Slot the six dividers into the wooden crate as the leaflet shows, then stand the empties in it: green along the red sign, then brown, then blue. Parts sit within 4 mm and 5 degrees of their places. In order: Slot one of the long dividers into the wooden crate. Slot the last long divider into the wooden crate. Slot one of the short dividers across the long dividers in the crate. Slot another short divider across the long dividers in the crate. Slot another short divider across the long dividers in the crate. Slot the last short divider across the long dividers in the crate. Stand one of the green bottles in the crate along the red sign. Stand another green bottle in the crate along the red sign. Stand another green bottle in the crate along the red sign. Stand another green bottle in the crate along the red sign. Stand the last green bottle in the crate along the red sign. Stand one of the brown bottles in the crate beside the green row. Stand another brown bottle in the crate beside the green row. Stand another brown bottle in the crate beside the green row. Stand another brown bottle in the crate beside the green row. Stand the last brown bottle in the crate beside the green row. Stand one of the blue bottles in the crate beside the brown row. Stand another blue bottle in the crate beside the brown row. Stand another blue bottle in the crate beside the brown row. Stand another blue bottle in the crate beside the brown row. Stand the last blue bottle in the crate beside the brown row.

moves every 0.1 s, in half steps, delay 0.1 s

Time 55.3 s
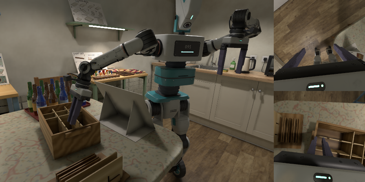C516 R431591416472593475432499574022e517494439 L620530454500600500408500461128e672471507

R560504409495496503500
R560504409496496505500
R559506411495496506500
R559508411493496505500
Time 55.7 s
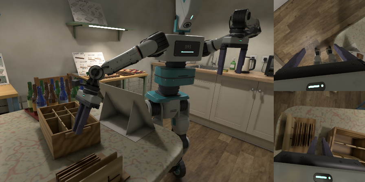C516 R444592396469591471430500572022e529498439 L620530454500600500408500461128e672471507

R559508411493496505500
R559508411495496506500
R558508412495496506500
R554508417495496503500
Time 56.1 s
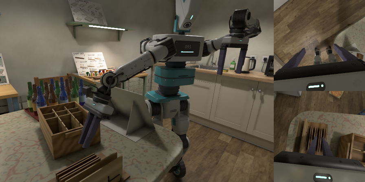C516 R458593377467588466428499570022e536504440 L620530454500600500408500461128e673471507

R542508436495496503500
R530508457
R517506475497498500500
R507504485
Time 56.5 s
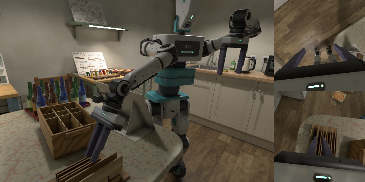C516 R465595366466587464427500568022e537509441 L620530454500600500408500461128e673471507

hold
hold
hold
hold
